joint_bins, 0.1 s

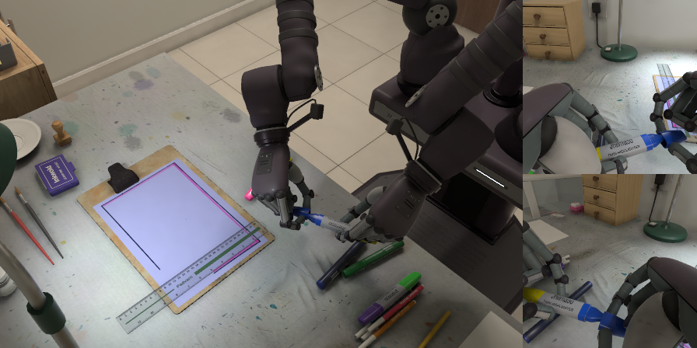R joints 38 41 52 117 -40 14 19, 577 -50 797, -22 49 -84, 91 42 0, 5, tips 17 27 121, 17 56 123, 7 37 66, -9 37 58, -23 35 52. L joints -48 29 -25 128 43 -21 12, 548 16 813, 25 -52 -82, -91 -42 -1, 4, tips 16 -30 139, 15 -59 140, 7 -38 66, -9 -36 58, -22 -35 53. Torso joints 393. Camera 1009 310 1523, -45 -50 -74, -75 66 0

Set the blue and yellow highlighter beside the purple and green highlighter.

129 128 128 128 128 127 127 0 128 128 128 128 128 128 128 128 128 128 128 128 128 128 128 128 128 128 128 128 128 128 0 128 128 128 128 128 128 128 128 128 128 127 127 128 127 127 128
